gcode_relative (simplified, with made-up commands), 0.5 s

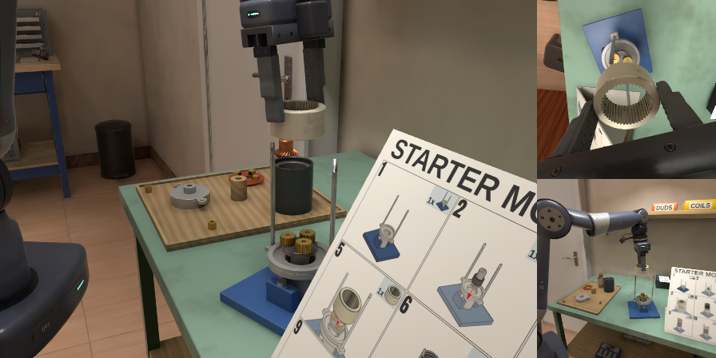R 556 -58 262, 11 -7 -99, 59 81 1, 67. Camera 577 -656 394, -9 93 -35, 100 9 -1

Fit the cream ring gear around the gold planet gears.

G91 G1 X5.7 Y-14.8 Z-3.1 A-0.4 B-0.4 C-1.5 S57.0
